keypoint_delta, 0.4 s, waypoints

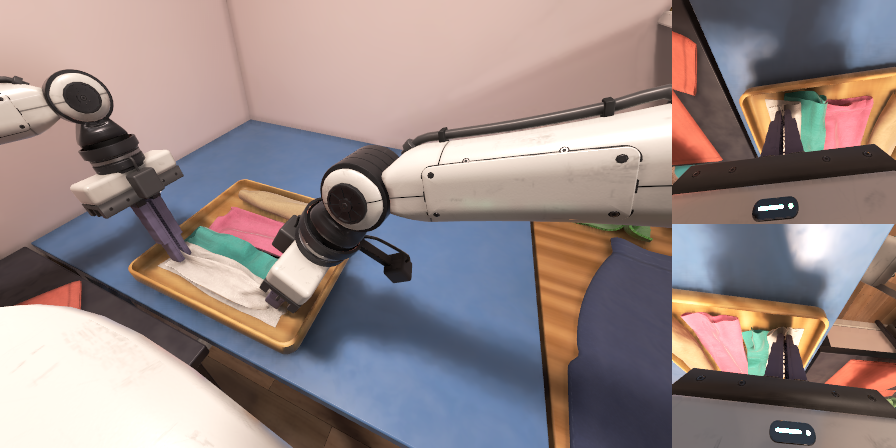R -90 366 242, -45 88 16, -42 -5 -91, 3. L -280 369 335, 18 97 -13, 43 4 90, 4. Base. Head 32 42. Camera 398, 0 67 74, 100 0 0

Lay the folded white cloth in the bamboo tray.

R496504491505500511509503519 L496502489506499519506503519 B500500500 E497499
